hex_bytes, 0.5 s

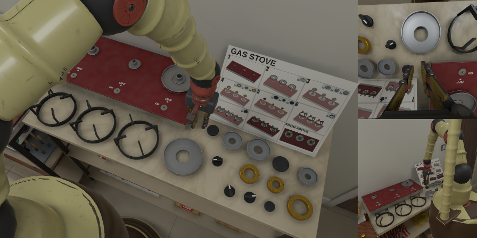R 61 825 462, 0 100 1, -92 0 39, 22. Base. Camera 1790, -1 87 50, 100 1 0

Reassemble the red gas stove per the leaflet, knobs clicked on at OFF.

C535F3996800800800D54800800800
